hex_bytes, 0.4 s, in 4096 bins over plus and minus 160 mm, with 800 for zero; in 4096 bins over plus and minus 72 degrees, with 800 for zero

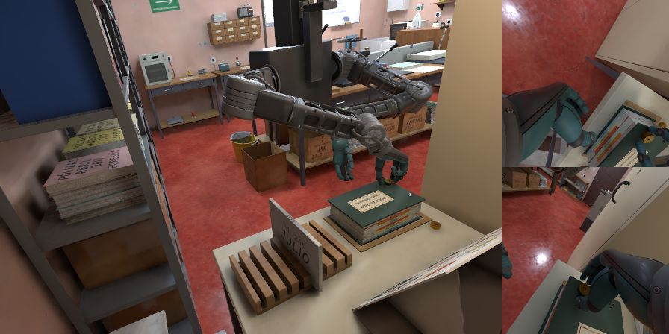R 381 482 759, -1 100 0, 95 1 31, 33, tips 15 23 124, 24 71 125, 6 70 125, -10 40 66. L 303 508 879, -4 25 -97, -1 -97 -25, 41, tips 15 -19 124, 21 -74 125, 4 -75 125, -13 -75 121. Base. Camera 569, -6 45 89, 99 12 0

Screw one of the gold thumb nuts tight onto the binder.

7EF7FE80E8067FF401A71800800800800800800800800800800800800800800800800800800938800800800800800800800800800800800800800800800
